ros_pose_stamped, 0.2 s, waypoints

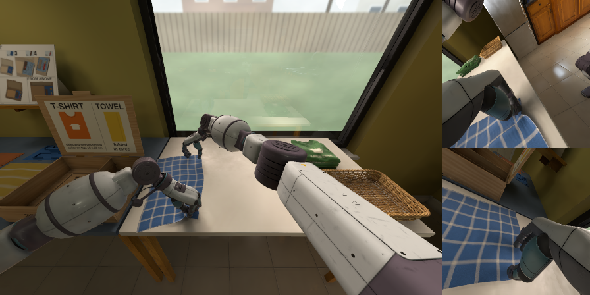R 937 168 30, -1 -2 -100, 29 96 -2, 50, tips 21 23 153, 30 93 155, 6 93 154. L 571 129 21, 0 -2 -100, -1 100 -2, 0, tips 15 -56 152, 27 -58 153, 4 -63 155. Base. Head 0 35. Camera 231 0 583, 82 0 -57, 0 -100 0
right_pose: {position: {x: 0.9368, y: 0.1678, z: 0.0303}, orientation: {x: -0.146, y: -0.989, z: 0.009, w: 0.002}}
right_gripper: {position: 0.0500}
right_thumb: {thumb_x: 0.0212, thumb_y: 0.0227, thumb_z: 0.1533}
right_index: {index_x: 0.0298, index_y: 0.0931, index_z: 0.1546}
right_middle: {middle_x: 0.0058, middle_y: 0.0931, middle_z: 0.1545}
left_pose: {position: {x: 0.5712, y: 0.1287, z: 0.0210}, orientation: {x: -0.006, y: 1.000, z: -0.012, w: 0.000}}
left_gripper: {position: 0.0000}
left_thumb: {thumb_x: 0.0146, thumb_y: -0.0556, thumb_z: 0.1517}
left_index: {index_x: 0.0270, index_y: -0.0576, index_z: 0.1530}
left_middle: {middle_x: 0.0041, middle_y: -0.0630, middle_z: 0.1553}
base: {forward: 0.0000, left: 0.0000, turn_left: 0.000}
head: {pan: 0.000, tilt: 0.609}

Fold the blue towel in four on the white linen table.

right_pose: {position: {x: 0.9368, y: 0.1678, z: 0.0203}, orientation: {x: -0.145, y: -0.989, z: 0.004, w: -0.002}}
right_gripper: {position: 0.0497}
right_thumb: {thumb_x: 0.0211, thumb_y: 0.0228, thumb_z: 0.1533}
right_index: {index_x: 0.0294, index_y: 0.0926, index_z: 0.1545}
right_middle: {middle_x: 0.0060, middle_y: 0.0923, middle_z: 0.1544}
left_pose: {position: {x: 0.5716, y: 0.1284, z: 0.0168}, orientation: {x: -0.006, y: 1.000, z: -0.011, w: -0.003}}
left_thumb: {thumb_x: 0.0242, thumb_y: -0.0790, thumb_z: 0.1421}
left_index: {index_x: 0.0285, index_y: -0.0444, index_z: 0.1470}
left_middle: {middle_x: 0.0069, middle_y: -0.0515, middle_z: 0.1499}
base: {forward: 0.0002, left: 0.0001, turn_left: 0.000}
head: {pan: -0.009, tilt: 0.609}
